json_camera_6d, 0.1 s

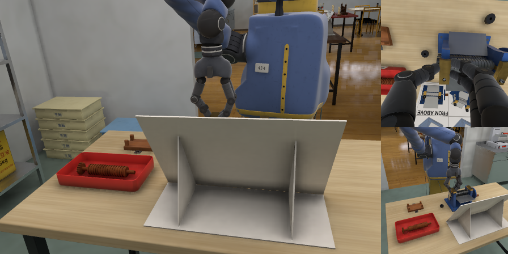R 74 -43 974, 7 93 36, 97 3 -26, 20, tips 0 -21 176, 15 21 178, -15 22 178. Camera 492, -7 -92 -38
{"arm": {"position": [0.074, -0.043, 0.974], "rotation": [0.253, -0.370, 0.894, 0.965, 0.032, -0.260], "gripper": 0.020, "thumb": [0.000, -0.021, 0.176], "index": [0.015, 0.021, 0.178], "middle": [-0.015, 0.022, 0.178]}}

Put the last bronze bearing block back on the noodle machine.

{"arm": {"position": [0.075, -0.036, 0.977], "rotation": [0.253, -0.368, 0.895, 0.965, 0.032, -0.260], "gripper": 0.005, "thumb": [0.000, 0.001, 0.166], "index": [0.015, 0.002, 0.171], "middle": [-0.015, 0.003, 0.171]}}
